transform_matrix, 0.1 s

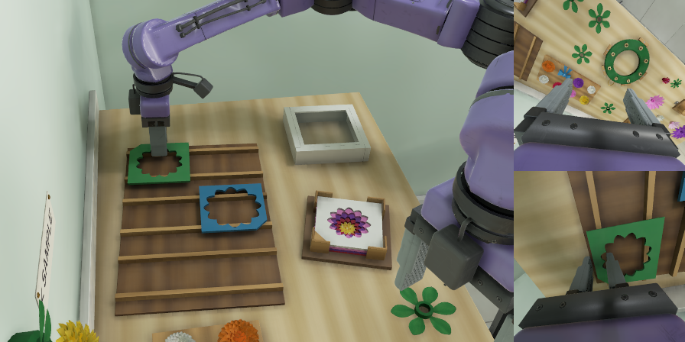R 530 -570 26, 0 0 -100, 45 89 0, 27. L 561 107 314, 0 0 -100, 0 100 0, 94. Base. Camera 890 269 747, -43 -62 -66, -84 55 4
right matrix: -0.895 0.447 0.003 0.530 0.447 0.895 0.002 -0.570 -0.002 0.003 -1.000 0.026; gripper: 0.027
left matrix: -1.000 0.000 0.000 0.561 0.000 1.000 0.000 0.107 0.000 0.000 -1.000 0.314; gripper: 0.094
base: 0.000 0.000 0.000

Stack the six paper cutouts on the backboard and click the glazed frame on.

right matrix: -0.895 0.447 0.002 0.530 0.447 0.895 0.002 -0.570 -0.001 0.003 -1.000 0.026; gripper: 0.024
